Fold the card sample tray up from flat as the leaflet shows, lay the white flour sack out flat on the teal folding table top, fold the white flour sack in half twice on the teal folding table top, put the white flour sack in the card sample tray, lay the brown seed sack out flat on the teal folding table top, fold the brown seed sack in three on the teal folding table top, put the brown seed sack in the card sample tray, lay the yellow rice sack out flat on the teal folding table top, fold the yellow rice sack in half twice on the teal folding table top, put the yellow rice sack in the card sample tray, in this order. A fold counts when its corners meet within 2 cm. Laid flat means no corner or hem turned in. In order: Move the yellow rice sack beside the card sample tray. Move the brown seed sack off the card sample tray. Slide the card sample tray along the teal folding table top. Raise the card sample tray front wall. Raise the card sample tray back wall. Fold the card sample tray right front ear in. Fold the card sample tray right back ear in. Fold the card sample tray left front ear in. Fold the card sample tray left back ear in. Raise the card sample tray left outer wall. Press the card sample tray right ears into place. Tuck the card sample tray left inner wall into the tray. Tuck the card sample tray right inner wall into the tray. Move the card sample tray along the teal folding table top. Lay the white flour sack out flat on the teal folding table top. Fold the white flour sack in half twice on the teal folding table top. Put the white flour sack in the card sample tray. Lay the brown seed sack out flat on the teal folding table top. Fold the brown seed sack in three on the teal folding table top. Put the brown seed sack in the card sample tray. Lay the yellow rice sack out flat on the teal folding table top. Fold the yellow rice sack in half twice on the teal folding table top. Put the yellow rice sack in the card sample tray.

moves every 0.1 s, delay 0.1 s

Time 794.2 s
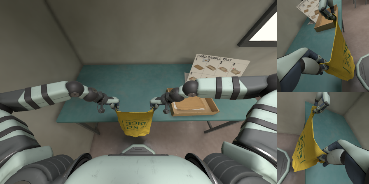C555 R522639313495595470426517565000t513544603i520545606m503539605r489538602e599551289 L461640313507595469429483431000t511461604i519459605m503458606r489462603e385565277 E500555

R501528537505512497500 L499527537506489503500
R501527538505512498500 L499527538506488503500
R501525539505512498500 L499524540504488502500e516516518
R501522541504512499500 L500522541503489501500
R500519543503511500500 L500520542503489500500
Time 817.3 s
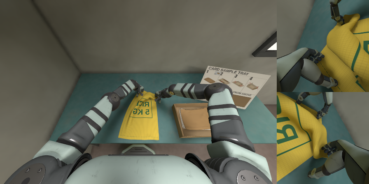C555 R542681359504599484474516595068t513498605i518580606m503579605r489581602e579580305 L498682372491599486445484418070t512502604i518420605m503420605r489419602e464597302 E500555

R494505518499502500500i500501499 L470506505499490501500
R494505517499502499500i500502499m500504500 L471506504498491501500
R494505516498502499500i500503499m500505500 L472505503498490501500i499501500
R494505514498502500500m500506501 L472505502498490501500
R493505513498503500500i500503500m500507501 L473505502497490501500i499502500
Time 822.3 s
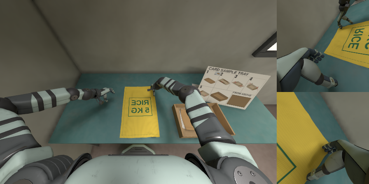C555 R533681379502599484486516598078t512493604i518585605m504583605r489586602e555590308 L442653343520598500458509410070t512502604i518420605m503419605r489419602e384568276 E500555

R503503502m499504500
R504495500
R504484497m499506500
R506476490500499501500m500503500
R507474479502497503500m500499500
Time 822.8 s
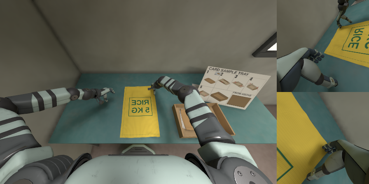C555 R534679380502599483486517598080t512493604i518585605m503587605r489586602e556588307 L442653343520598500458508410070t512502604i518420605m503419605r489419602e385568276 E500555

R510474469503495505500
R513474461505493506500
R515475457505492507500
R514476456505491507500
R513477456505491507500
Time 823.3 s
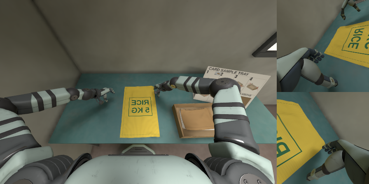C555 R539665364495599491475508596080t512493604i518585605m503586605r489586602e584572302 L442653343520598500458509410070t512502604i518420605m503419605r489419602e384568276 E500555

R513477456505492507500
R514476456505492508500
R514476456505492508500e542498454
R510481466504493506500e529502464
R504491484e512501484
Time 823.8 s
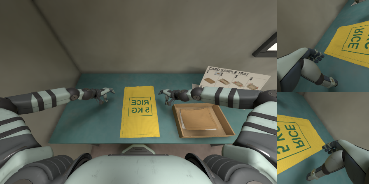C555 R546652341483599499460494591080t512493604i518585605m503586605r489586602e609566281 L442653343520598500458509410070t512502604i518420605m503419605r489419602e384568276 E500555

Re501501499
hold
R500500500
B496500500
B485500500
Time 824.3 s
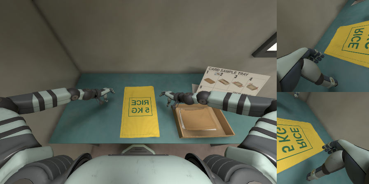C555 R547651337481598500457492590080t512493604i518585605m503586605r489586602e613567277 L442654344520598500458508410070t512502604i518420605m503419605r489419602e385569276 E500555

B471501500
B457501500
B448502501
B444502501
B444502500
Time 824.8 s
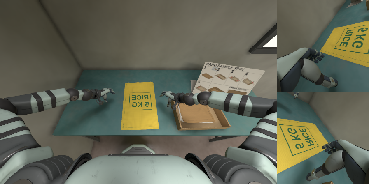C555 R547651336481598500457491590080t512493604i518585605m503586605r489586602e613567275 L442654342520598500458509410070t512502604i518420605m503419605r489419602e384568274 E500555

B450501500
B462501500
B477500500
B491500500
hold
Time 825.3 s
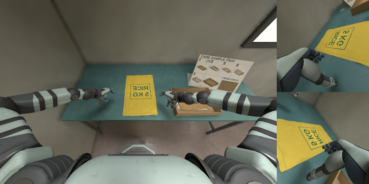C555 R547651339481598500457491590080t512493604i518585605m503586605r489586602e613567280 L442654345520598501458509410070t512502604i518420605m503419605r489419602e385569279 E500555

hold
hold
hold
hold
R500499497
